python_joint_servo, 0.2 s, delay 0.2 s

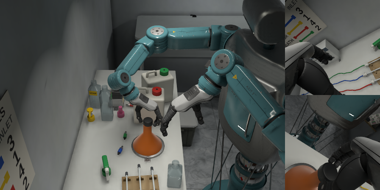R joints 97 25 -101 71 130 -89 -107, 467 -125 947, -1 1 -100, -85 53 2, 45, tips 15 17 124, 21 77 125, 4 77 125. L joints 115 46 -73 120 79 -99 71, 462 171 1175, 0 0 -100, -100 0 0, 96, tips 15 12 123, 21 -106 124, 4 -106 125. Torso joints 298. Base. Camera 776 783 1790, -24 -77 -60, -95 31 -1
right.servo_j([1.698, 0.443, -1.757, 1.237, 2.271, -1.560, -1.864])
right.gripper.move(0.045)
right.move_thumb(0.015, 0.017, 0.124)
right.move_index(0.021, 0.077, 0.125)
right.move_middle(0.004, 0.077, 0.125)
left.servo_j([2.000, 0.800, -1.276, 2.087, 1.377, -1.723, 1.238])
left.gripper.move(0.096)
left.move_thumb(0.015, 0.012, 0.123)
left.move_index(0.021, -0.106, 0.124)
left.move_middle(0.004, -0.106, 0.125)
torso.move(0.298)
base.move(0.000, 0.000, 0.000)

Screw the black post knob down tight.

right.servo_j([1.738, 0.194, -1.843, 1.115, 2.062, -1.901, -2.575])
right.move_thumb(0.015, 0.016, 0.124)
right.move_middle(0.004, 0.076, 0.125)
left.servo_j([1.998, 0.800, -1.277, 2.088, 1.377, -1.722, 1.238])
